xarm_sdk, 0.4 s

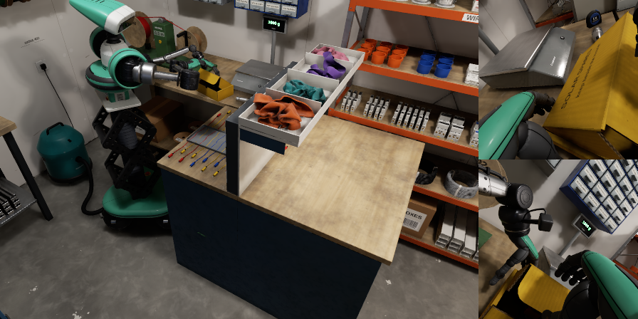R 509 22 1028, 56 13 -82, 80 19 57, 55, tips 15 12 124, 21 81 125, 4 82 125, -13 82 121, -27 85 109. L 616 104 920, -12 -22 -97, -87 49 0, 96, tips 15 13 123, 21 -106 124, 4 -106 126, -13 -106 122, -28 -103 103. Base. Camera -347 -1875 1982, 41 66 -63, 86 -52 1
right.set_servo_cartesian([508.6, 21.8, 1027.6, 145.2, 0.4, 103.2])
right.set_gripper_position(487)
right.move_thumb(15.3, 11.7, 124.4)
right.move_index(20.8, 81.3, 125.3)
right.move_middle(4.3, 82.0, 124.8)
right.move_ring(-12.6, 81.9, 121.5)
right.move_little(-27.0, 84.9, 109.0)
left.set_servo_cartesian([615.9, 104.4, 919.7, -179.8, -14.7, -119.5])
left.set_gripper_position(850)
left.move_thumb(14.9, 12.6, 122.8)
left.move_index(21.2, -106.2, 123.6)
left.move_middle(3.7, -106.0, 125.6)
left.move_ring(-12.9, -106.4, 121.5)
left.move_little(-27.9, -103.2, 102.9)
base.move(0.0, 0.0, 0.0)

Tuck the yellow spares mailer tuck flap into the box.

right.set_servo_cartesian([539.7, 34.5, 1014.6, 148.0, 0.2, 103.9])
right.set_gripper_position(488)
right.move_thumb(15.4, 11.6, 124.4)
right.move_index(20.7, 81.5, 125.3)
right.move_middle(4.3, 82.2, 124.9)
right.move_ring(-12.6, 82.1, 121.5)
right.move_little(-27.1, 84.0, 109.0)
left.set_servo_cartesian([615.8, 104.2, 919.8, -179.8, -14.7, -119.6])
left.move_thumb(15.0, 12.6, 123.3)
left.move_index(20.8, -105.3, 124.1)
left.move_middle(3.7, -106.2, 125.6)
left.move_little(-28.2, -104.4, 102.0)
